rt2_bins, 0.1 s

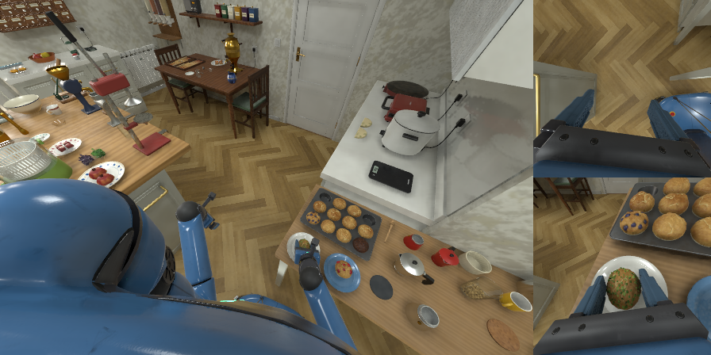R 427 -31 56, 73 16 -67, 21 -98 0, 58. L 359 409 133, 34 15 -93, -31 -91 -26, 94. Base. Camera 102 28 872, 60 23 -77, 36 -93 0

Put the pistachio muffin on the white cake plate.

0 128 128 128 128 128 128 0 128 128 128 128 128 128 0 128 128 128
